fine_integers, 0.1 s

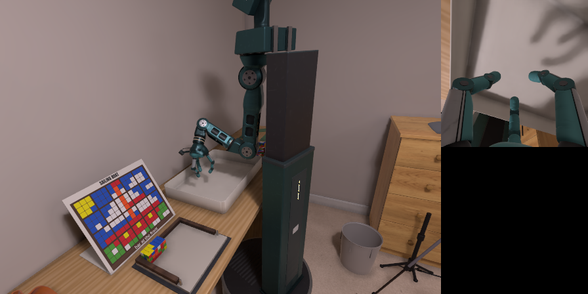R 270 185 894, -10 -3 -99, 26 -97 0, 58, tips 0 -37 153, 33 19 153, -32 18 152. Base. Camera -584 768 1443, 71 -60 -38, -66 -75 -7
26981,18486,89417,30957,4115,-1595,5774,0,-3696,15280,3267,1886,15260,-3189,1841,15223,0,0,0

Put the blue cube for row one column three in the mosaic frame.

29207,12736,89309,31072,1102,-1207,5787,0,-3704,15278,3323,1876,15257,-3228,1806,15221,-1,0,1
